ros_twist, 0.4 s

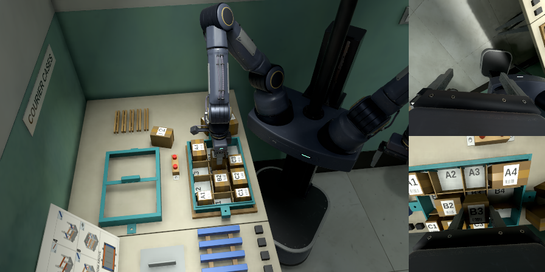R 390 -218 119, -1 1 -100, -77 -64 0, 53. L 289 333 311, 0 0 -100, 0 -100 0, 110. Base. Camera 1108 196 1135, -56 -37 -74, -55 84 0

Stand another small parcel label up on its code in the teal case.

right_twist: {linear: {x: -0.002, y: 0.001, z: -0.042}, angular: {x: 0.01, y: -0.02, z: 0.02}}
right_gripper: {position: 0.049}
left_twist: {linear: {x: 0.000, y: 0.000, z: 0.000}, angular: {x: 0.00, y: 0.00, z: 0.00}}
left_gripper: {position: 0.110}
cmd_vel: {linear: {x: 0.000, y: 0.000}, angular: {z: 0.000}}
